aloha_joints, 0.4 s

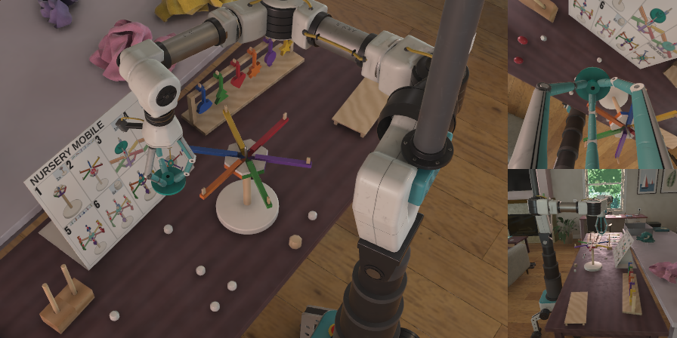R joints 88 14 -83 84 -94 95 -16, 500 85 272, 1 1 -100, -6 -100 -2, 21, tips 0 -17 198, 16 9 199, -14 8 198. Torso joints 398. Base. Camera -165 832 1574, 31 -52 -79, -86 -50 -1
[1.530, 0.241, -1.446, 1.474, -1.644, 1.659, -0.280, 0.12, 0.000, -0.017, 0.198, 0.016, 0.009, 0.199, -0.014, 0.008, 0.198, 0.398, 0.000, 0.000, 0.000]

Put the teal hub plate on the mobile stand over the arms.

[1.563, 0.499, -1.392, 1.769, -1.563, 1.731, -0.237, 0.03, 0.000, -0.004, 0.194, -0.005, -0.003, 0.191, 0.004, -0.001, 0.191, 0.398, 0.000, 0.000, 0.000]
